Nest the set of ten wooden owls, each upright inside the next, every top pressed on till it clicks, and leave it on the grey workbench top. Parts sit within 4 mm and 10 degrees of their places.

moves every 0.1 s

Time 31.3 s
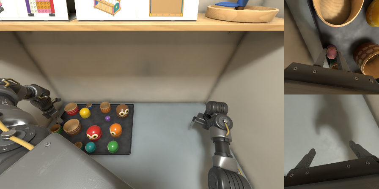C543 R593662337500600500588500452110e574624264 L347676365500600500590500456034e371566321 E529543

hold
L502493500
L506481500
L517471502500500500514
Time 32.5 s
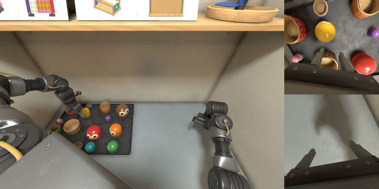C543 R593662337500600500588500452110e574624264 L391663369501600503590500456048e369560319 E529543

L560502505e518501523
L560503506502500499500
L560505505
L559507506501500499500
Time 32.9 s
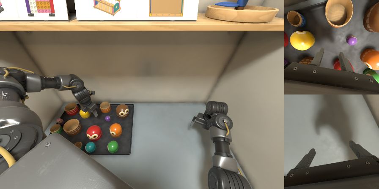C543 R593662337500600500588500452110e574624264 L415665371502600506590500456048e377561329 E529543

L559510505501500499500
L551514505501500499500
L538519503501500499500
L521518501
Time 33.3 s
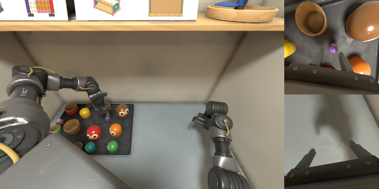C543 R592662337500600500588500452110e574624264 L432670373503600507590500456048e388565338 E529543

L508512500
hold
L499501500
hold
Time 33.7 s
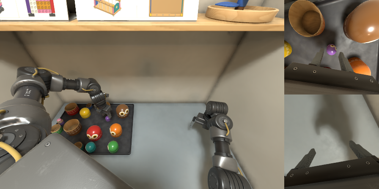C543 R593662337500600500588500452110e574624264 L434672373503600507590500456048e391567340 E529543

hold
hold
hold
L499501500
hold
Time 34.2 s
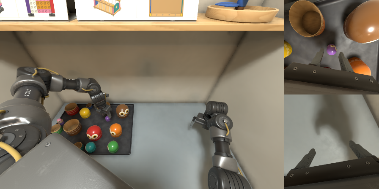C543 R593662337500600500588500452110e574624264 L434672373503600507590500456048e390567340 E529543

hold
hold
L500514499e505503503
L500525499
L501524499
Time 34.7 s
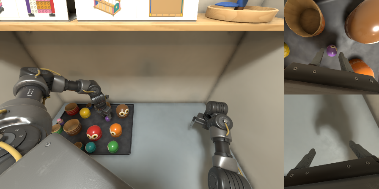C543 R593662338500600500588500452110e574624264 L433677373503600507590500456048e392569341 E529543

L501515500
L500507500
hold
hold
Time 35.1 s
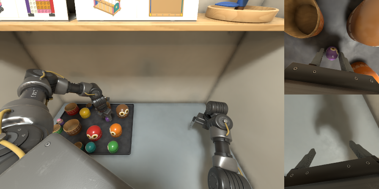C543 R593662337500600500588500452110e574624264 L433681373503600507590500456048e393571341 E529543

L501500500500500500460
L501500500500500500460
L501501500500500500460
L500501500500500500460
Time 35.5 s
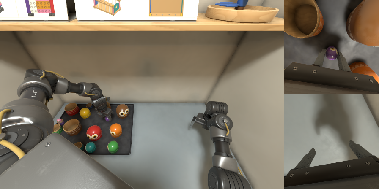C543 R593662337500600500588500452110e574624264 L434681373503600507590500456037e393571341 E529543

L500501500500500500490
L500501500500500500490
L499499500500500500490
L497487500
L492474499
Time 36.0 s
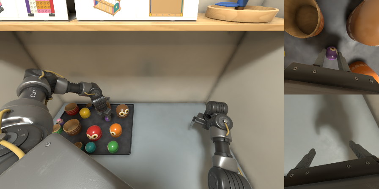C543 R593662337500600500588500452110e574624264 L433679373503600507590500456037e392570341 E529543

L477466497500498500500
L461466495500495500500
L449472495500493500500
L444480495500492500500
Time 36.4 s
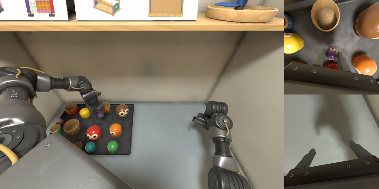C543 R593662337500600500588500452110e574624264 L420666372503600508592500461037e380563332 E529543

L442486495500491500500
L441490494500490500500
L440494494500489500500
L439498494500489500500
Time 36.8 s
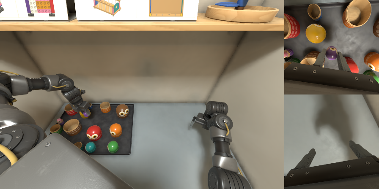C543 R593662337500600500588500452110e574624264 L397661369503600508596500473037e369559319 E529543

L439500495500489500500
L439501495500489501500
L440501494500489501500
L440501494500489501500
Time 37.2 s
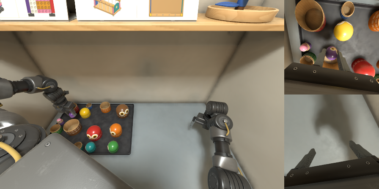C543 R593662337500600500588500452110e574624264 L373661367501600508599500488037e363558311 E529543

L440501494500491500500
L442502495500492500500
L454509496500494500500
L469514497500496501500
